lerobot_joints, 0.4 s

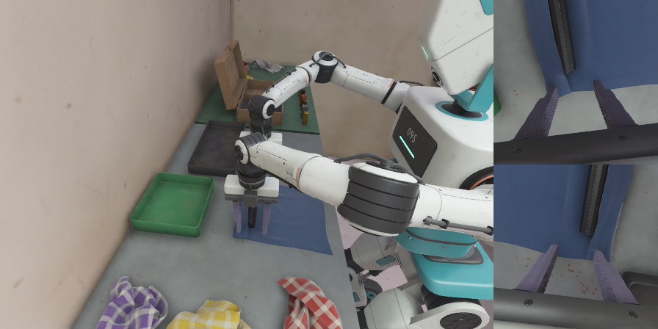R joints 103 24 -110 83 107 -80 -36, 505 -117 37, -5 0 -100, 100 1 -5, 60. L joints 108 20 -118 81 -66 74 -37, 509 108 37, -5 -1 -100, -100 -1 5, 60. Torso joints 270. Base. Camera 484 626 624, 7 -81 -58, -99 -12 4
{"right_j1.pos": 103.1, "right_j2.pos": 23.7, "right_j3.pos": -109.6, "right_j4.pos": 82.6, "right_j5.pos": 106.5, "right_j6.pos": -79.5, "right_j7.pos": -35.8, "right_grip.pos": 47, "left_j1.pos": 108.3, "left_j2.pos": 19.9, "left_j3.pos": -117.9, "left_j4.pos": 81.0, "left_j5.pos": -66.0, "left_j6.pos": 74.1, "left_j7.pos": -36.6, "left_grip.pos": 47, "t1.pos": 269.5, "forward.pos": 0.0, "left.pos": 0.0, "turn_left.pos": 0.0}

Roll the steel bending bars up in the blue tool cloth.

{"right_j1.pos": 101.4, "right_j2.pos": 23.6, "right_j3.pos": -110.1, "right_j4.pos": 82.8, "right_j5.pos": 105.0, "right_j6.pos": -77.9, "right_j7.pos": -35.3, "right_grip.pos": 47, "left_j1.pos": 106.8, "left_j2.pos": 19.7, "left_j3.pos": -118.6, "left_j4.pos": 81.2, "left_j5.pos": -67.3, "left_j6.pos": 72.4, "left_j7.pos": -36.1, "left_grip.pos": 47, "t1.pos": 269.5, "forward.pos": 0.0, "left.pos": 0.2, "turn_left.pos": 0.0}
